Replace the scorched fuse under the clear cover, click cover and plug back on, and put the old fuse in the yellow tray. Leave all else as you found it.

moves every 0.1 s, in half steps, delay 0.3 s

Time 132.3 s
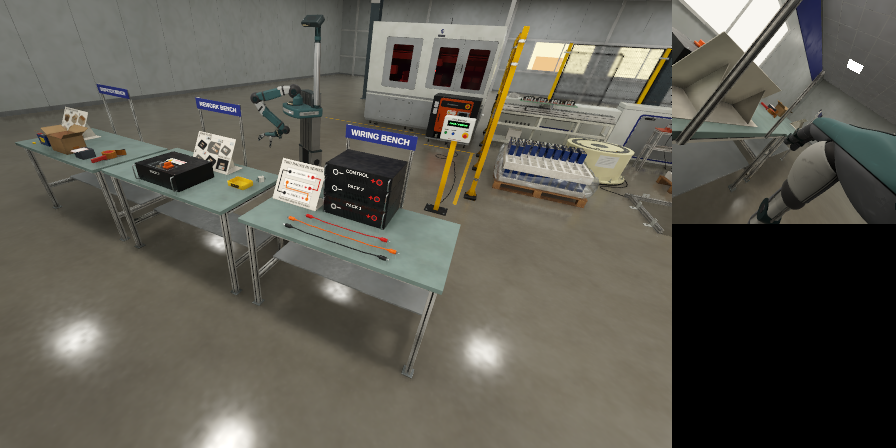C532 R349714931453588497412453504096t515488623i521606624m504606625e336618936

hold
B500500502
B500500506
B500500512
B500500518
B500500524
B500500531
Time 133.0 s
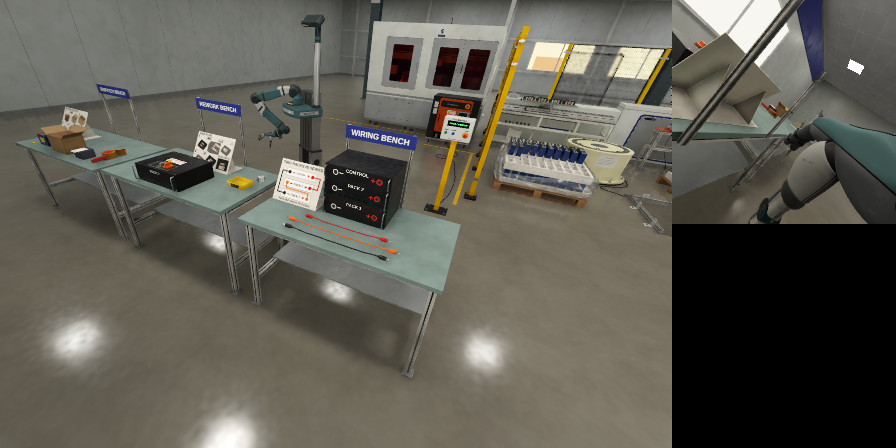C532 R349715930453588496412453503096t515488623i521606624m504606625e336618935

B500500536
B500500542
B500500547
B500500553
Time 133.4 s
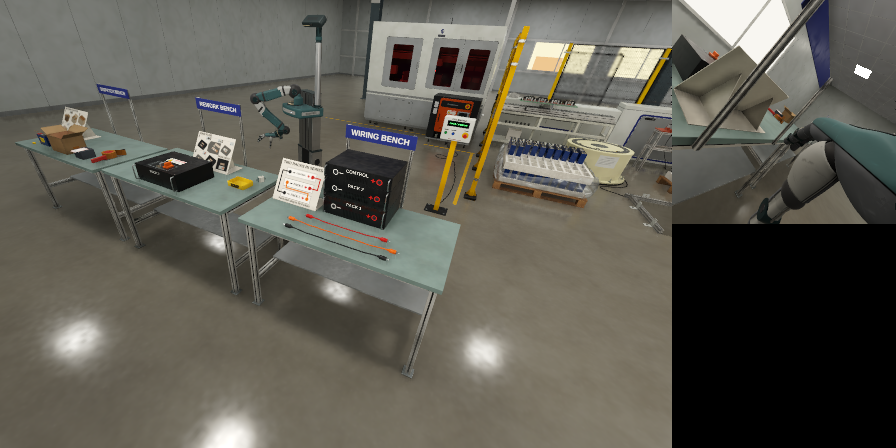C532 R350715924453588493412453497096t515488623i521606624m504606625e337618929

R501500498 B500500557
B500500561
B500500565
R500500500500500500500 B500500570
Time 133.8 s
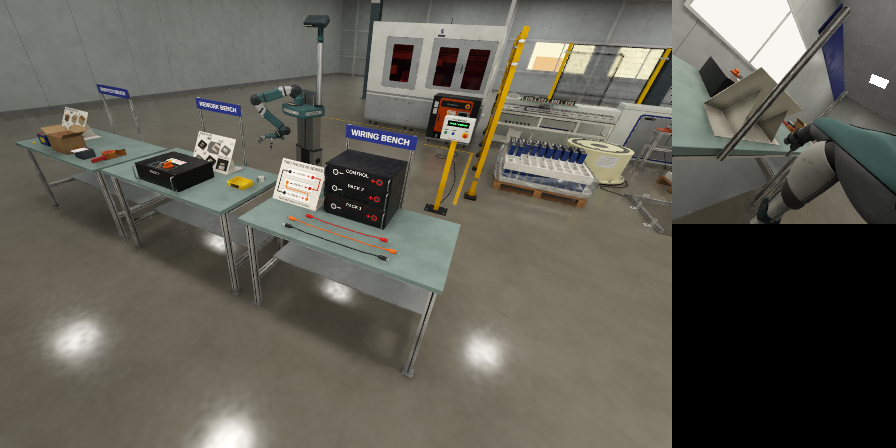C532 R353715913455588486413453484096t515488623i521606624m504606625e340618916

B500500574
B500500577
B500500580
B500500582
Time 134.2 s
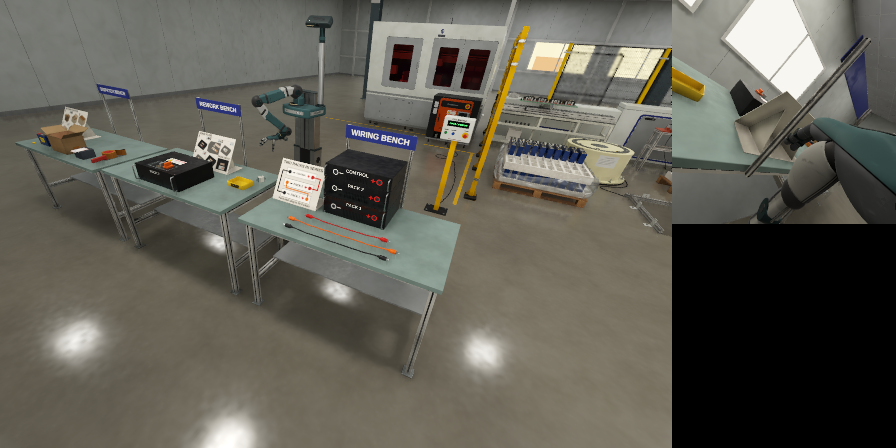C532 R361715898458588477418453468096t515488623i521606624m504606625e347619899

B500500585
B500500587
B500500588
B500500589
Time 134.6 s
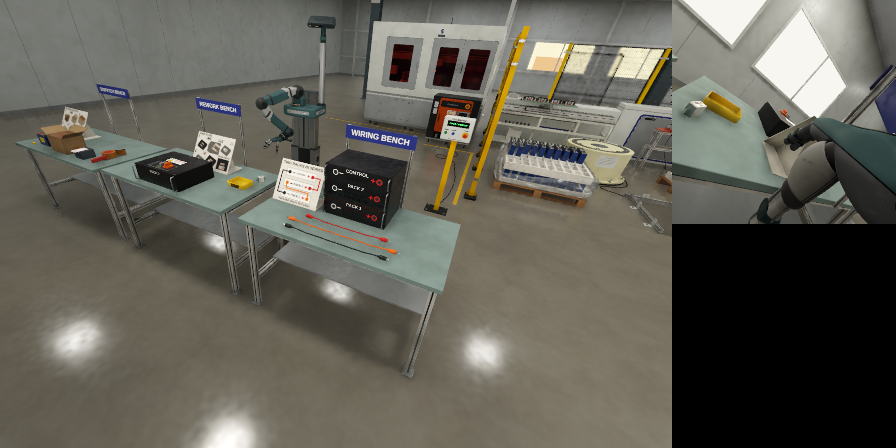C532 R374715882465588468428453450096t515488623i521606624m504606625e359619881

B500500589
B500500589
B500500589
B500500589
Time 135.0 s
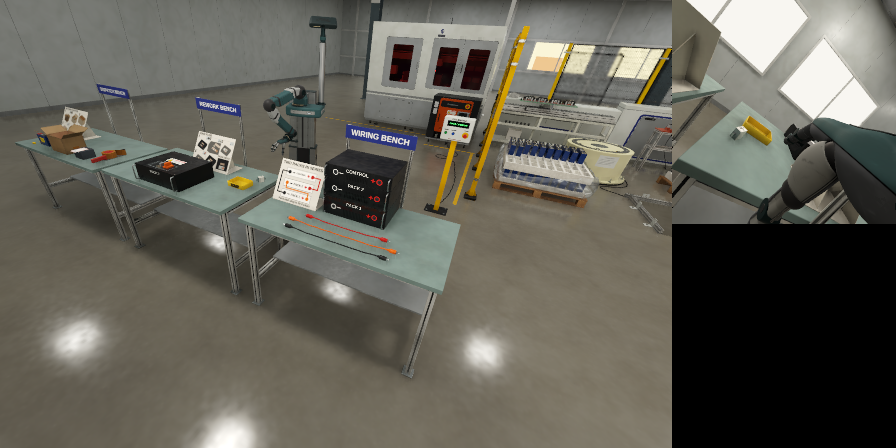C532 R391715869474588460443453433096t515488623i521606624m504606625e378619864

B500500588
B500500585
B500500583
B500500581
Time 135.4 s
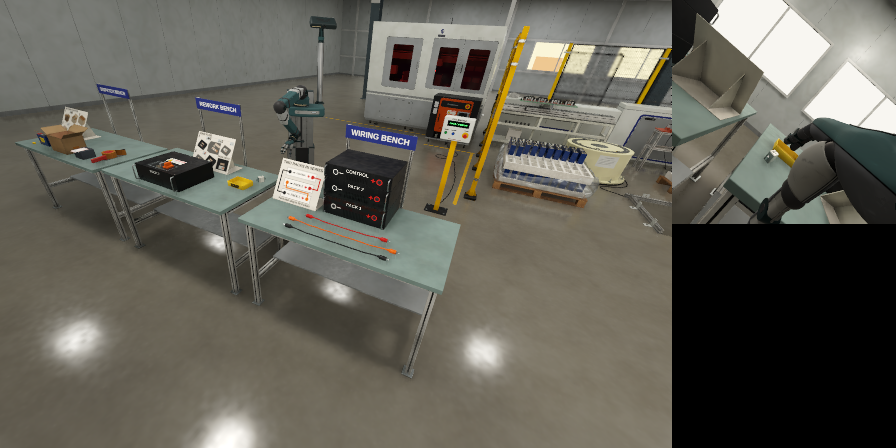C532 R411715861485588455462453420096t515488623i521606624m504606625e400619853

B500500579
B500500575
B500500571
B500500567
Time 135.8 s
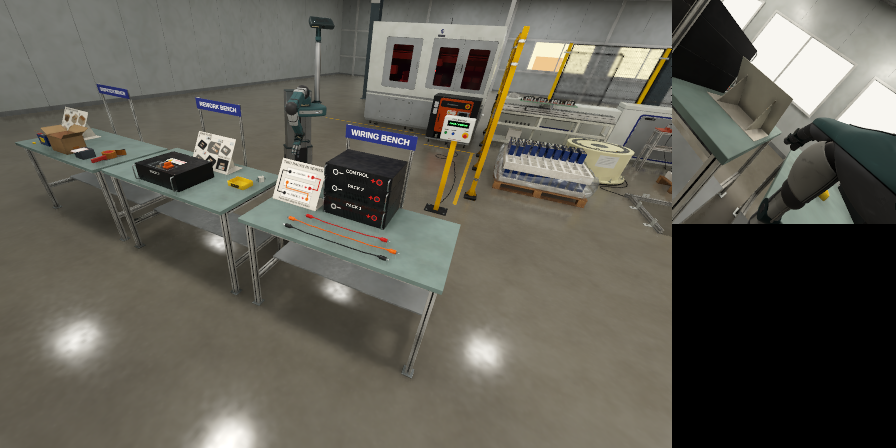C532 R432715859496588453482453414096t515488623i521606624m504606625e423619848

B500500563
B500500558
B500500553
B500500549
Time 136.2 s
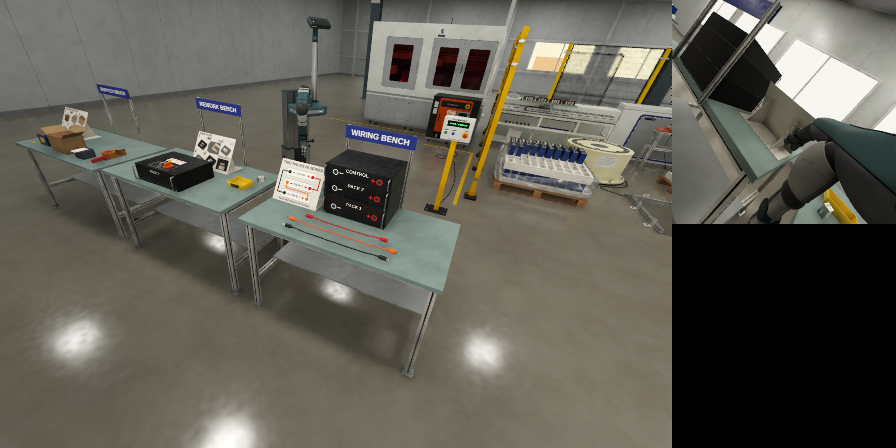C532 R449715861506588453500453412096t515488623i521606624m504606625e443619848

B500500543
B500500538
B500500532
B500500526
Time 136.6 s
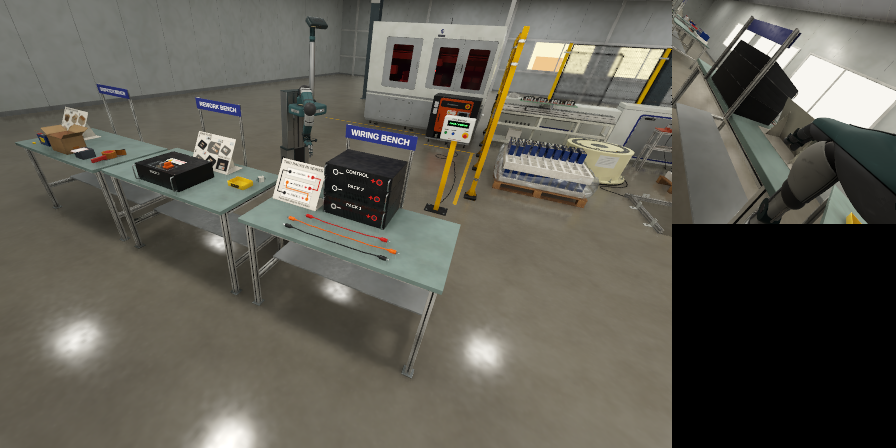C532 R461715864513588454514453413096t515488623i521606624m504606625e458619851

B500500520
R498500499 B500500514
B500500508
hold
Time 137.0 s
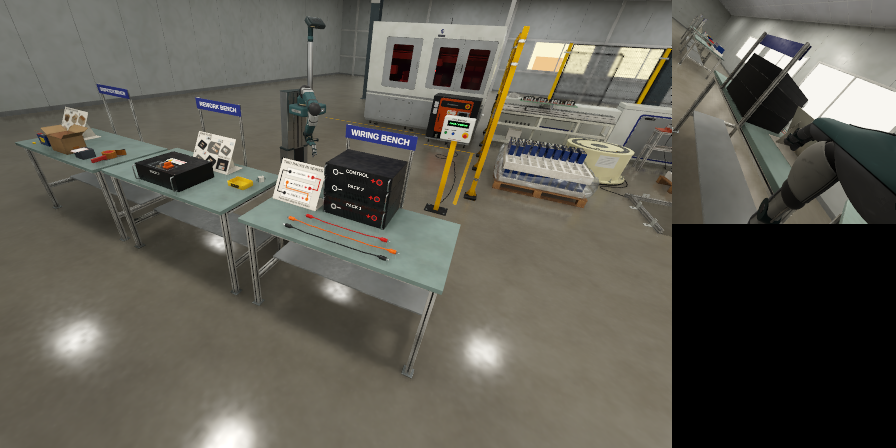C532 R468715867517588456521453414096t515488623i521606624m504606625e467619853

hold
hold
R500500500500500500500 B502500501
B511500506
B523500512
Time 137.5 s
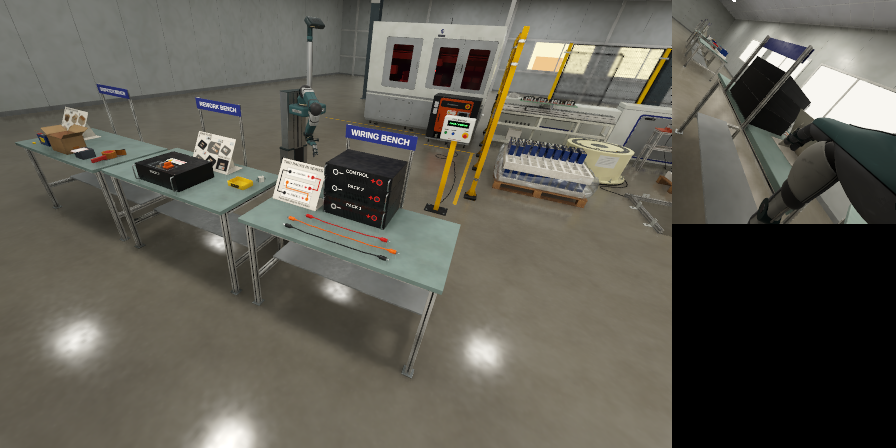C532 R469715867518588456523453415096t515488623i521606624m504606625e469619854

B537501519
B548501525
B557501529
B562502532
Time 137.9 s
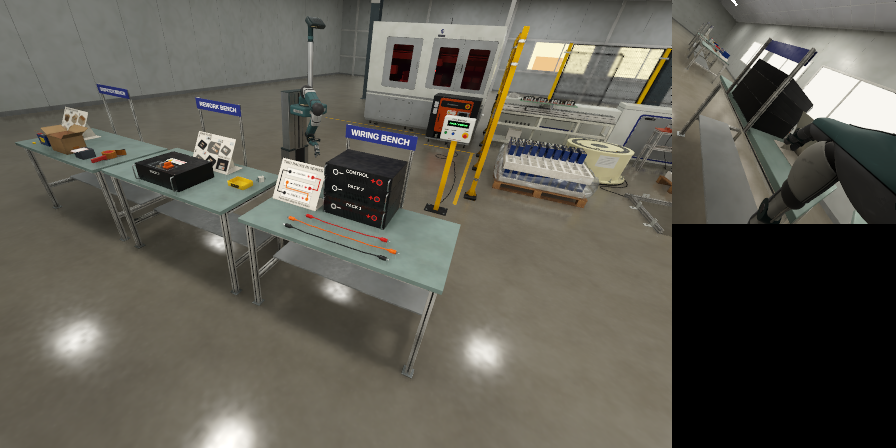C532 R476714865519588456525453415096t515488623i521606624m504606625e474619852

R502500499 B565502535
B566502534
B564502532
B558502530
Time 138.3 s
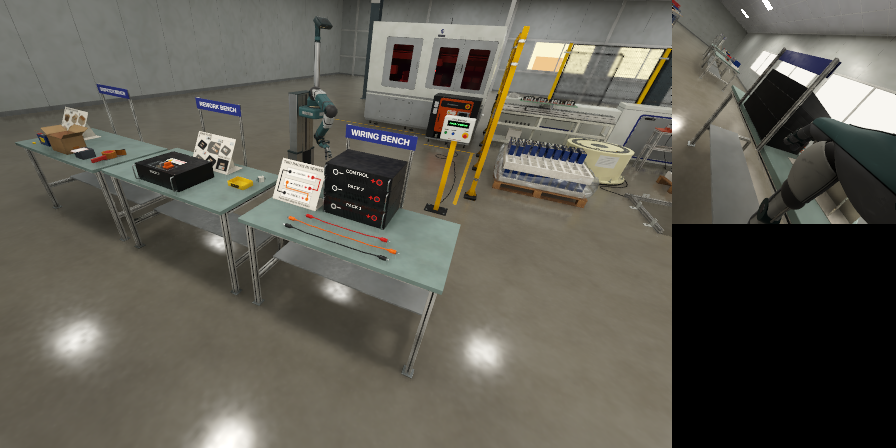C532 R502715854523588458532453418096t515488623i521606624m504606625e499619842

B550501526
B539501519
B527501514
B514500507
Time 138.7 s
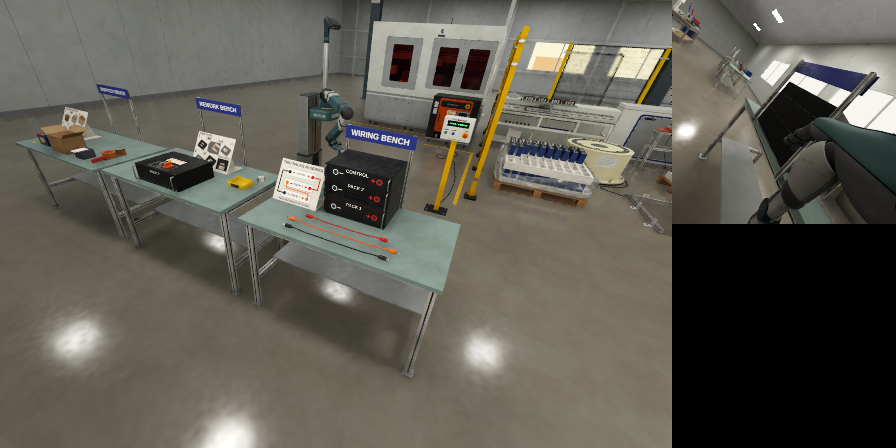C532 R531715845526588461540453421096t515488623i521606624m504606625e530618833

B505500501
B503500499
R498500501 B507500500
B513500500
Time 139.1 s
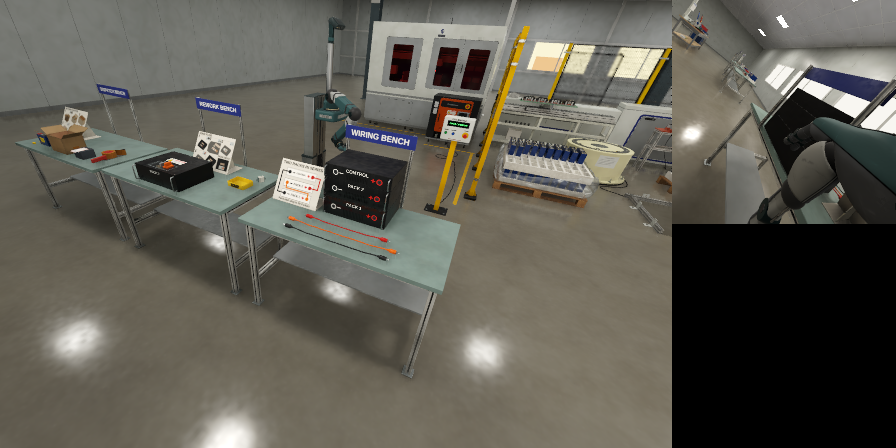C532 R542715842527588461542453423096t515488623i521606624m504606625e544618830

B517500500
B521500500
B525500499
B529500499
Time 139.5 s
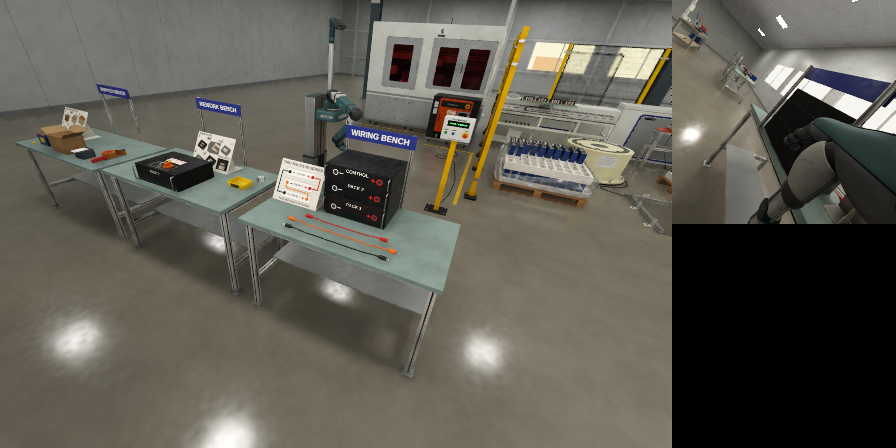C532 R545715841528588461542453423096t515488623i521606624m504606625e546619828

B532500499
B536500499
B540500499
B544500499
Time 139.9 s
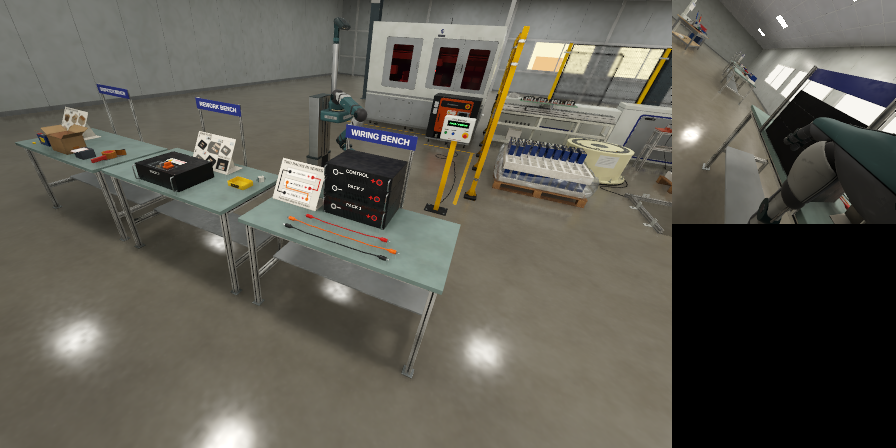C532 R554715836528588461542453423096t515488623i521606624m504606625e555619824

B547500499
B550500499
B553500499
B557500499
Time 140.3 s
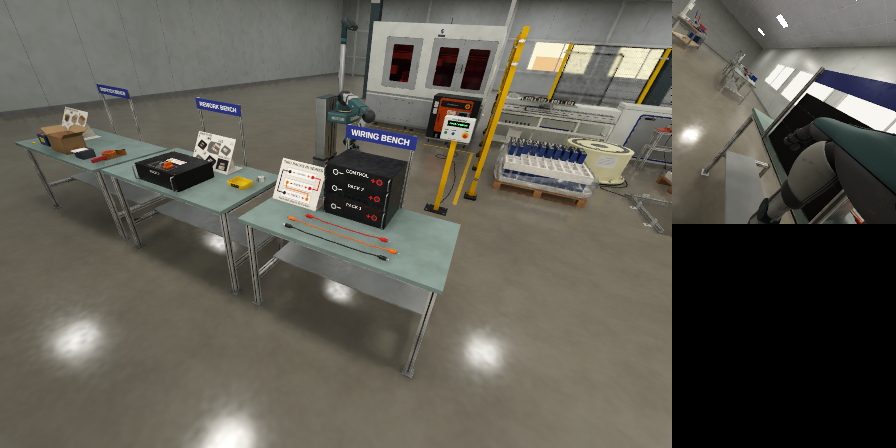C532 R569715828527588461542453422096t515488623i521606624m504606625e570619816

B559500499
B562500498
B565500498
B567500498
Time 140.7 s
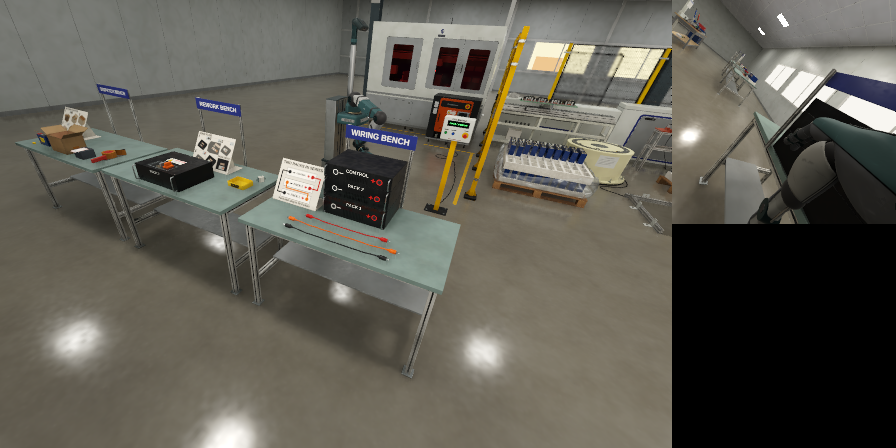C532 R589715818527588461542453422096t515488623i521606624m504606625e589619806

B569500499
B571500499
B573500499
B574500498
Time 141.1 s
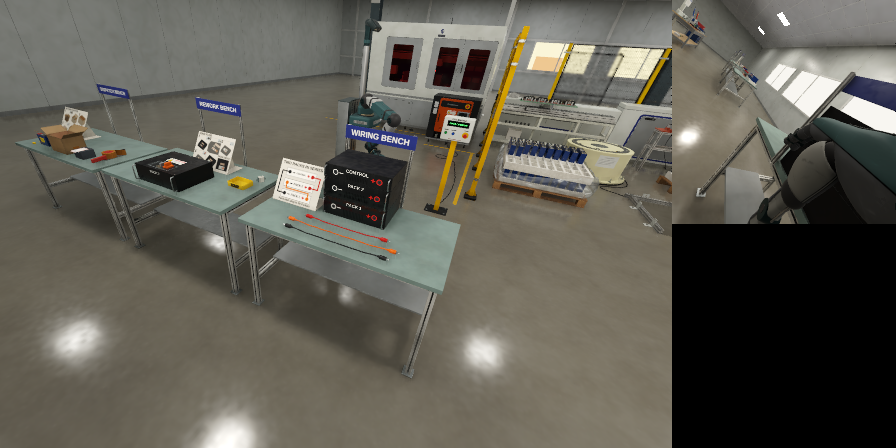C532 R614715805527588461541453422096t515488623i521606624m504606625e613619794

B576500498
B577500498
B578500498
B578500498
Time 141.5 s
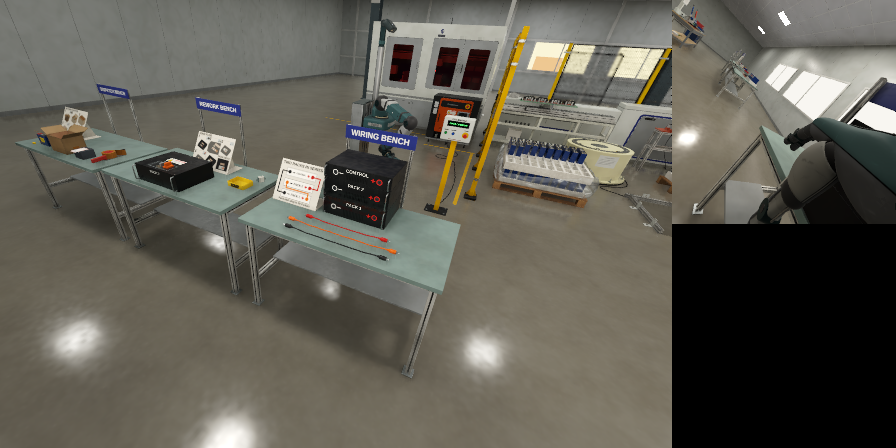C532 R641715791527588461541453422096t515488623i521606624m504606625e640619780

B579500498
B579500499
B580500499
B579500498
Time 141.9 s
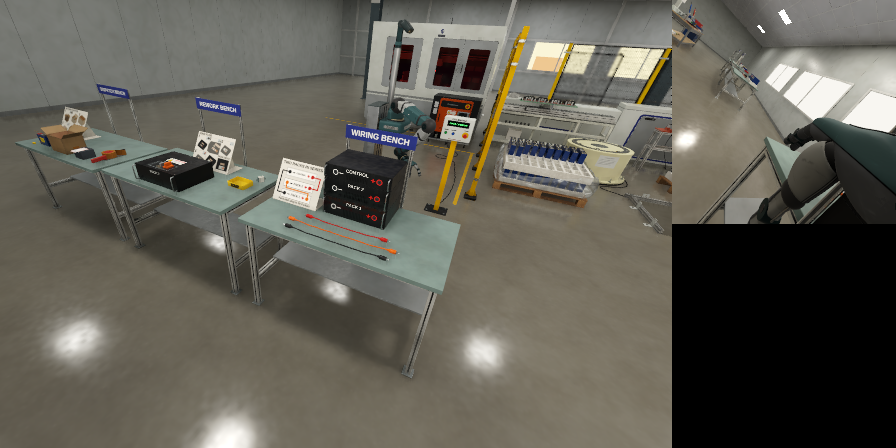C532 R669715776527588461541453422096t515488623i521606624m504606625e668619765

B578500498
B578500498
B578500498
B577500498
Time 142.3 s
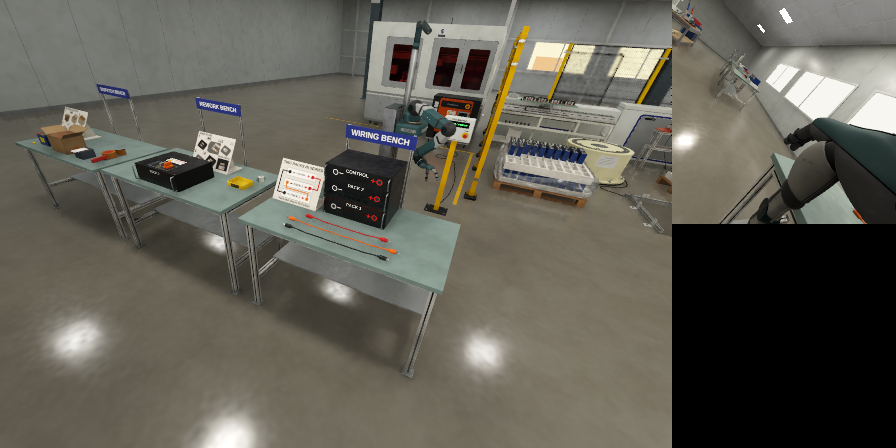C532 R699715760527588461540453422096t515488623i521606624m504606625e697619749

B575500499
B573500499
B572500499
B571500498
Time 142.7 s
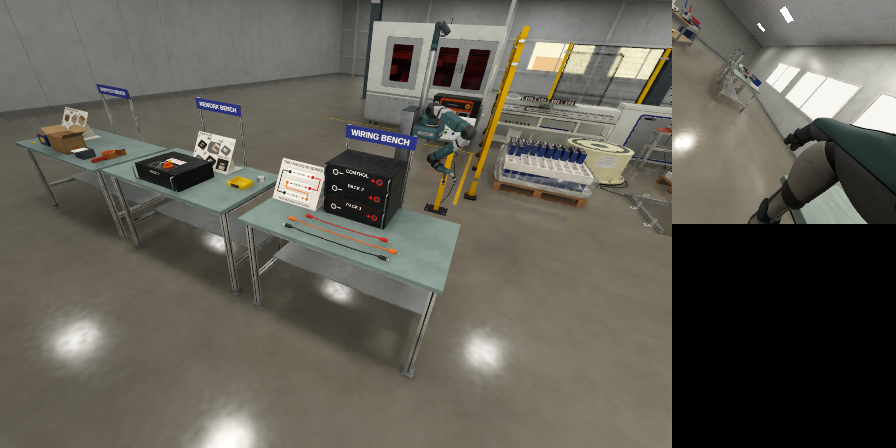C532 R727715745526588461540453421096t515488623i521606624m504606625e726619734

B568500498
B566500498
B563500499
B561500499
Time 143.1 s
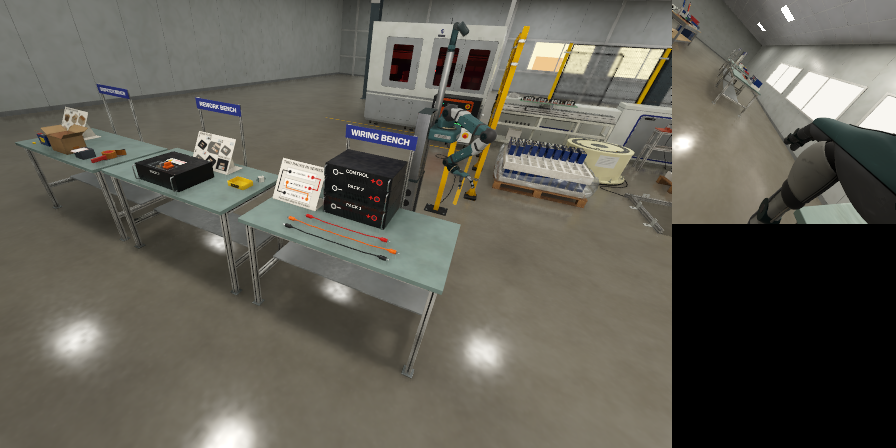C532 R753715730526588460540453421096t515488623i521606624m504606625e752619719

B558500499
B556500499
B552500499
B548500499
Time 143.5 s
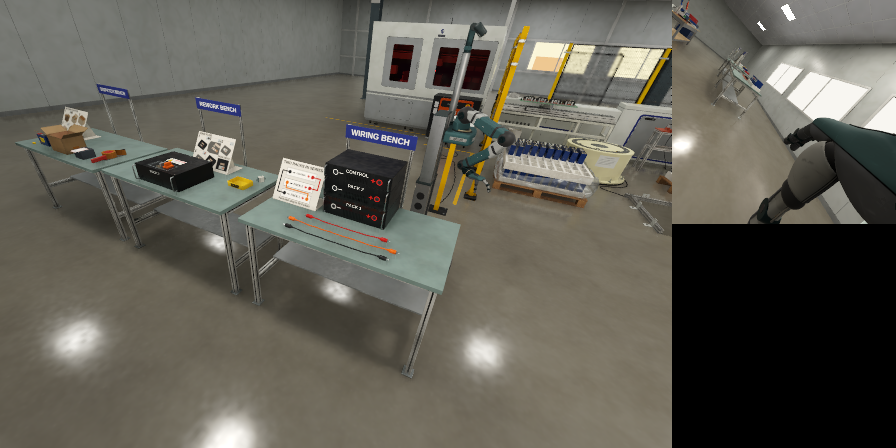C532 R776715718526588460540453421096t515488623i521606624m504606625e775619706

B545500499
B542500499
B539500499
B535500499
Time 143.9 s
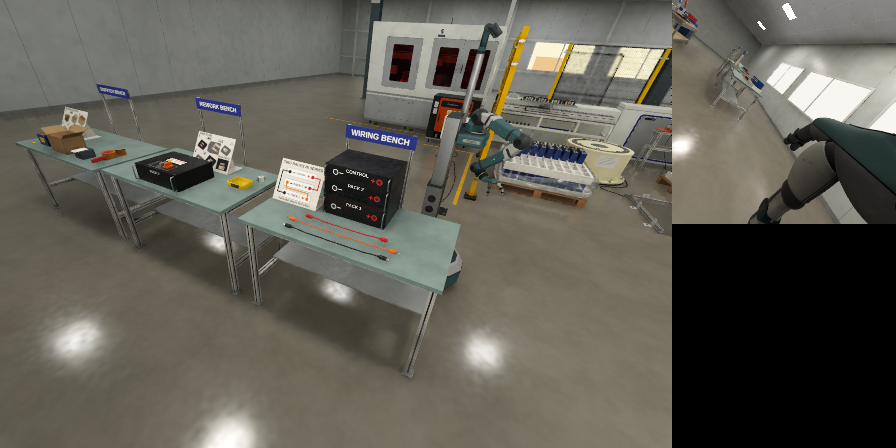C532 R794715707526588460539453421096t515488623i521606624m504606625e794619696

B531500499
B526500500
B523500500
B519500500
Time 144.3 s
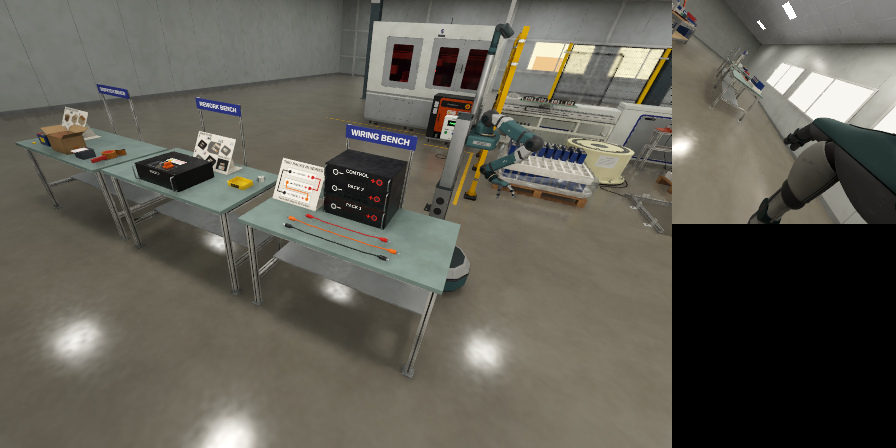C532 R808715700526588460539453421096t515488623i521606624m504606625e809619688

B515500500
B510500500
B506500500
hold
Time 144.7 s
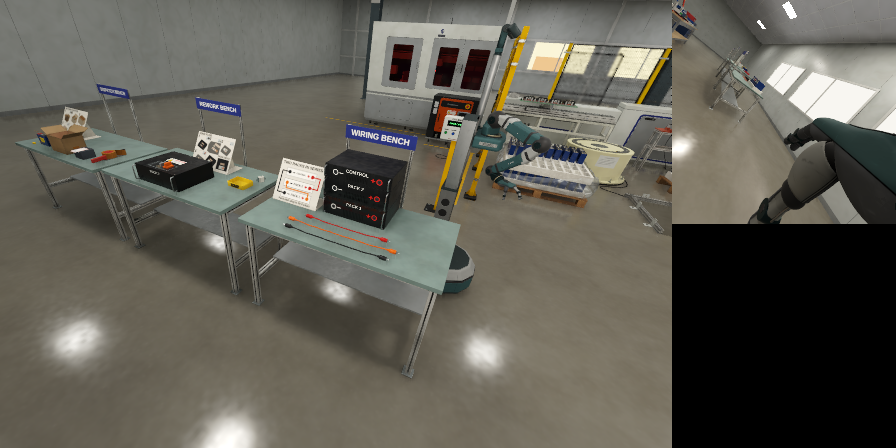C532 R816715695526588460539453421096t515488623i521606624m504606625e817619683

B503500499
B506500496
B511500493
B515500489
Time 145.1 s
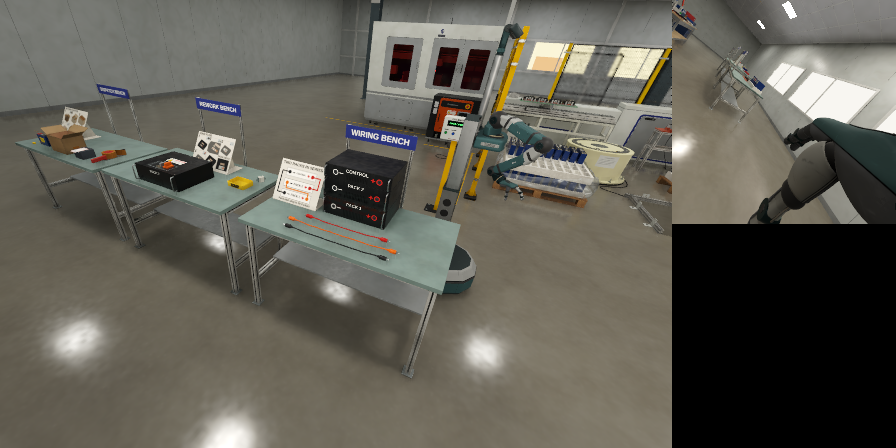C532 R818715694526588460539453421096t515488623i521606624m504606625e820619681

B519500486
B523499482
B527499479
B532499477
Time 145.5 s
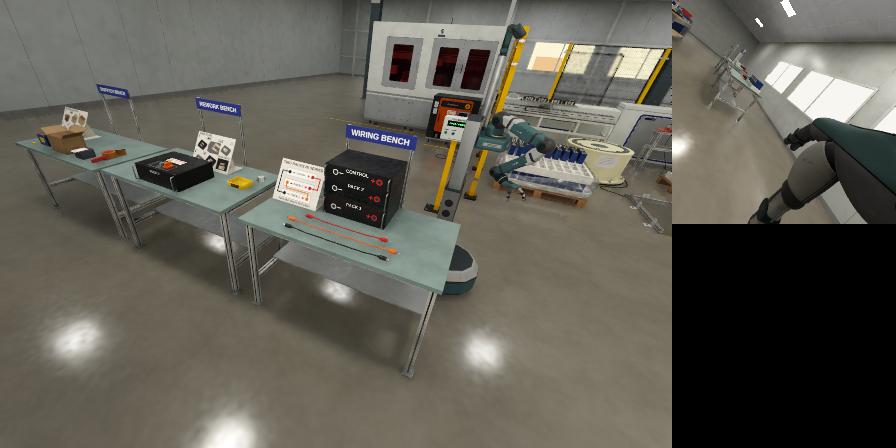C532 R821715691525588460537453420096t515488623i521606624m504606625e822619678

B536499475
B540499471
B543499469
B546498466
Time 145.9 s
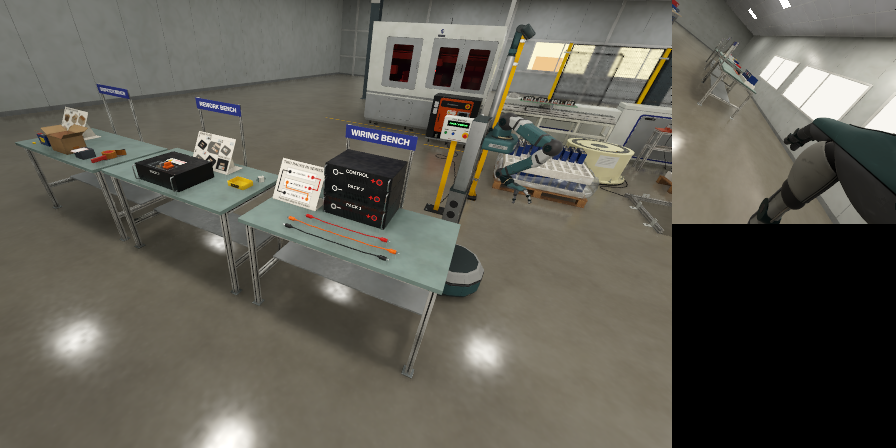C532 R826715681522588458532453418096t515488623i521606624m504606625e827619670

R499500498 B550498463
B553498462
B557498461
B560498457
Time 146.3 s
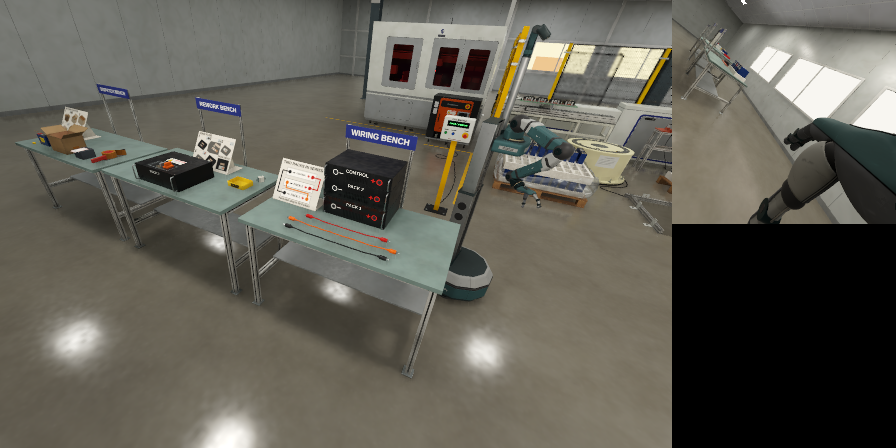C532 R834715667518588456524453415096t515488623i521606624m504606625e833619656

B562497455
B564497453
B567497452
B569497451
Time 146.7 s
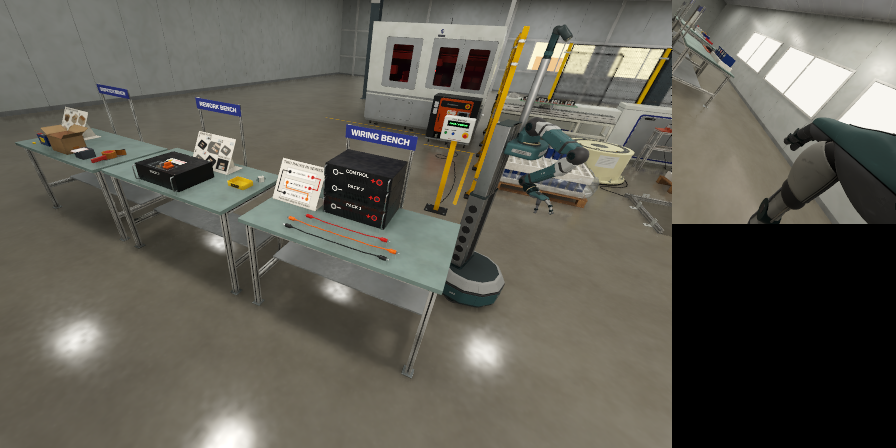C532 R843715646513588454514453413096t515488623i521606624m504606625e840618636

B571496448
B574496447
B575496447
B576496446
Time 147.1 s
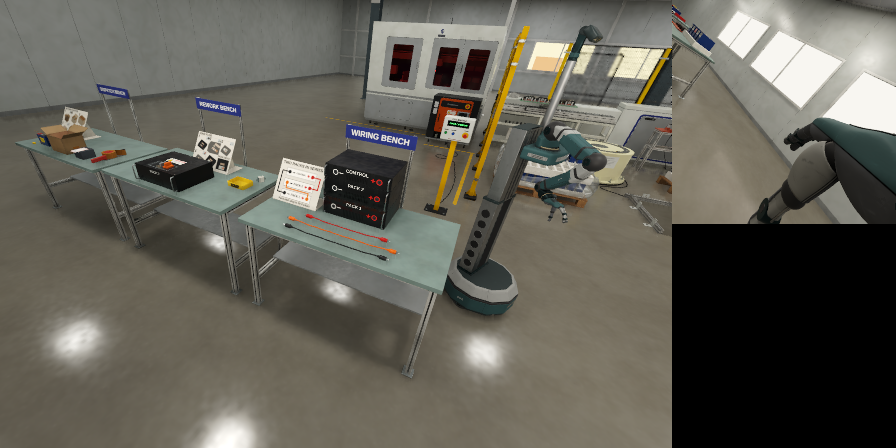C532 R849715621506588453501453412096t515488623i521606624m504606625e845618612

B577496444
B577496445
B578496444
B579495443
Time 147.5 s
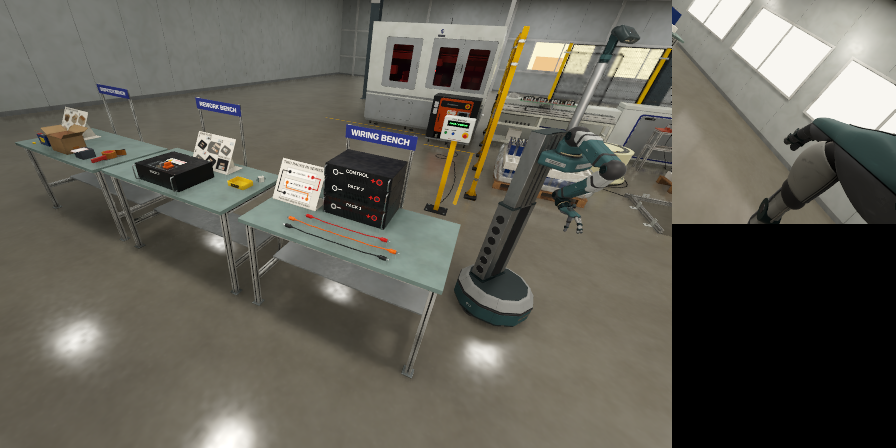C532 R852715592498588453487453413096t515488623i521606624m504606625e846618584

B579495443
B579495444
B578496446
B578496445
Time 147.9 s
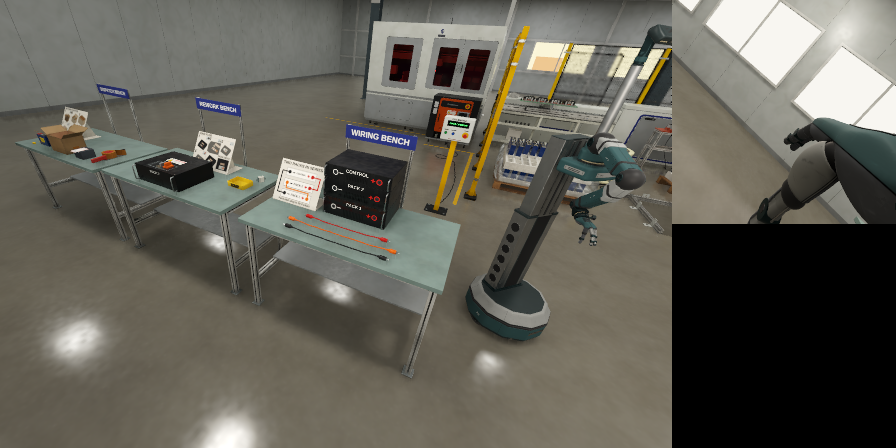C532 R849715562490588453472453416096t515488623i521606624m504606625e843618555

B577496445
B576495445
B575496446
B573496448
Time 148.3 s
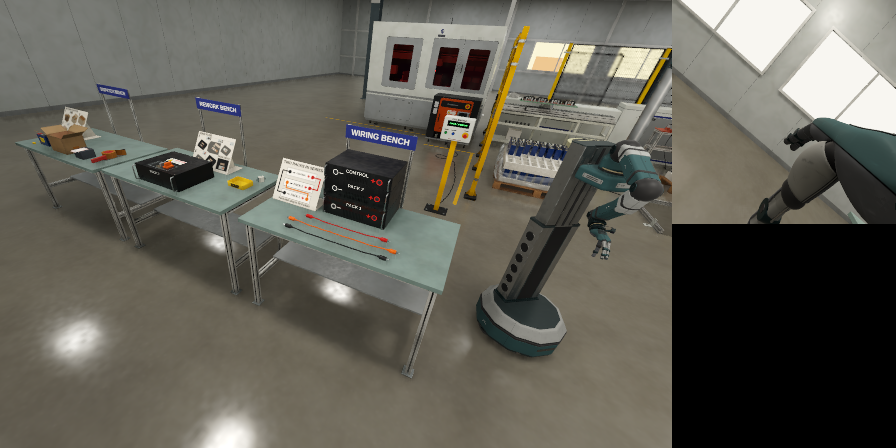C532 R843715533483588456459453422096t515488623i521606624m504606625e835618527

B571496450
B570496450
B567496453
B565497455
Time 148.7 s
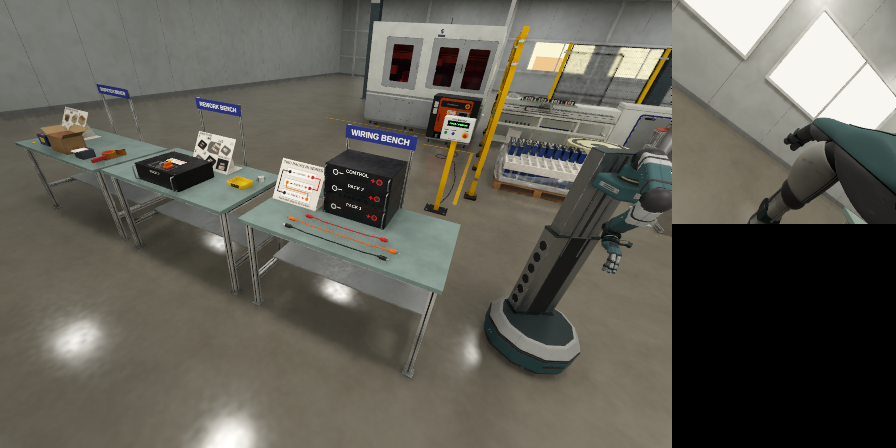C532 R832715507476588459447453430096t515488623i521606624m504606625e823618502

B562497458
B560497459
B557497461
B554498465
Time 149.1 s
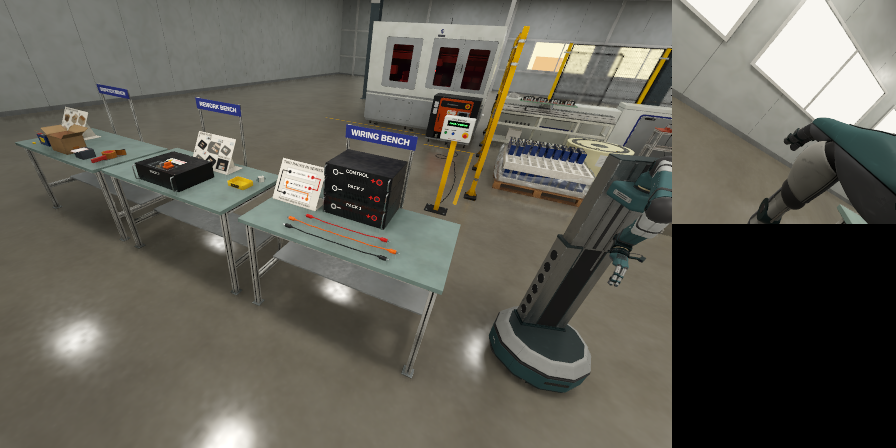C532 R818715485470588463437453438096t515488623i521606624m504606625e808618481

B550498468
B547498469
B543499471
R500500500 B539499475
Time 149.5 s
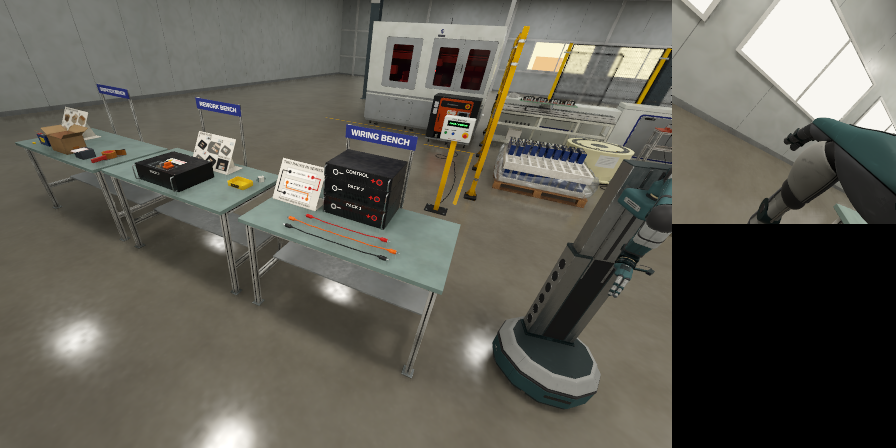C532 R804715468466588467430453446096t515488623i521606624m504606625e794618465

B536499477
B533499479
B528500484
B523500487
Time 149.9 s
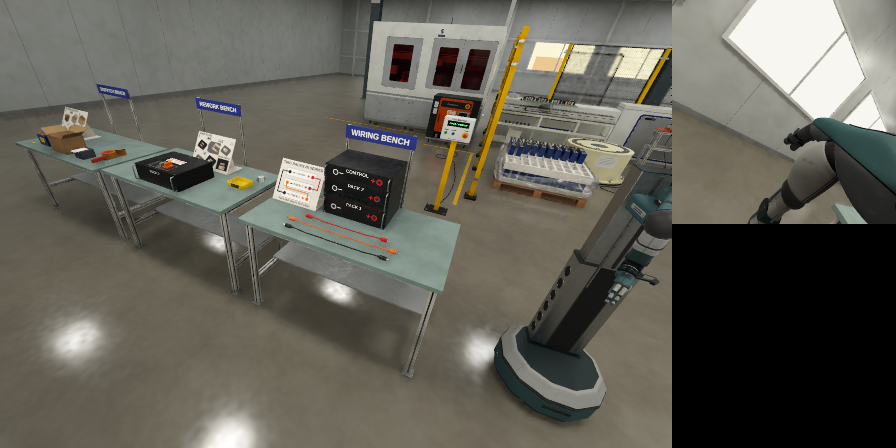C532 R793715457463588470426453453096t515488623i521606624m504606625e781618454

B519500488
B516500489
B512500492
B507500494
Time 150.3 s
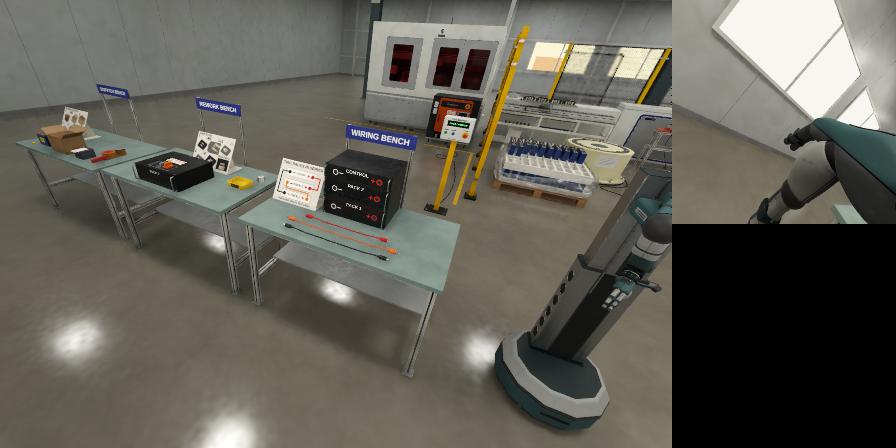C532 R785715450462588472423453457096t515488623i521606624m504606625e773618447

hold
B504500495
B509500491
B517500486
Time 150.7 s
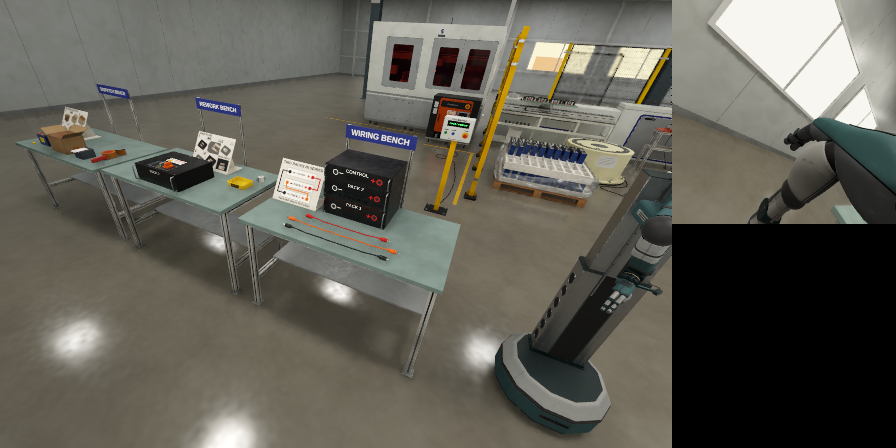C532 R782715447461588473423453458096t515488623i521606624m504606625e770618444

B524500482
B531499479
B536499475
B543499471
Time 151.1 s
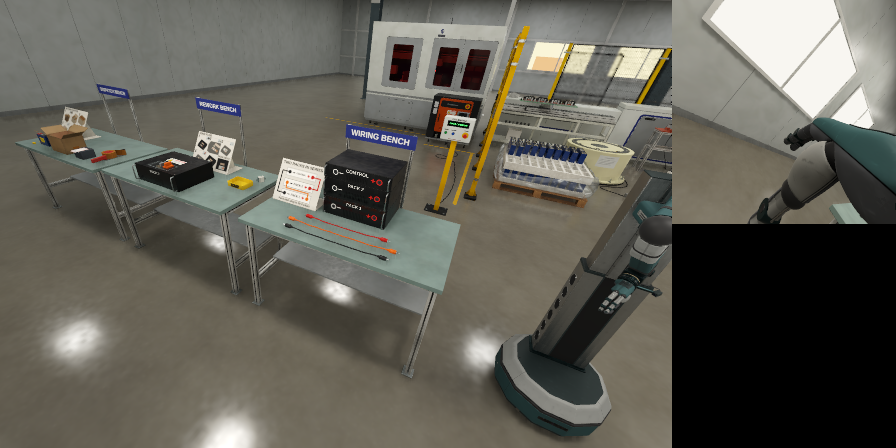C532 R778715445460588474421453461096t515488623i521606624m504606625e766619443

B549499467
B554498461
B558498456
B563498454
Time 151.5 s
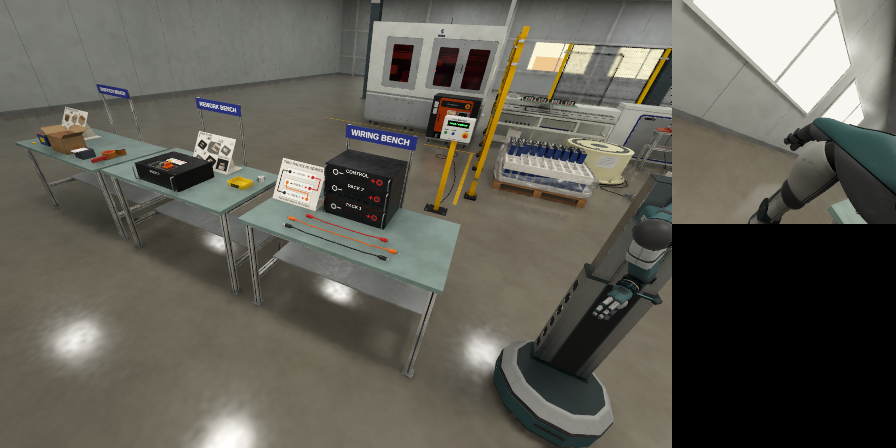C532 R766714437458588477418453467096t515488623i521606624m504606625e755619437

B567497452
B570497447
B572496446
B574496445
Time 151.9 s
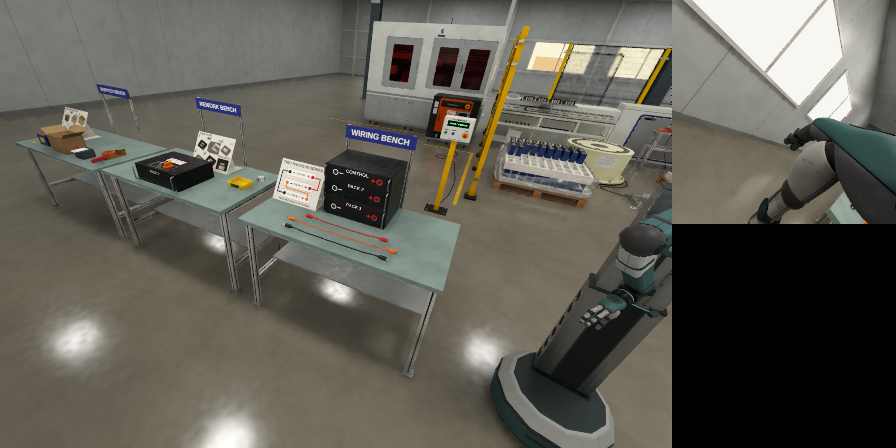C532 R746714426456588483415453478096t515488623i521606624m504606625e736619427

B575496445
B576496446
B576496445
B574496445
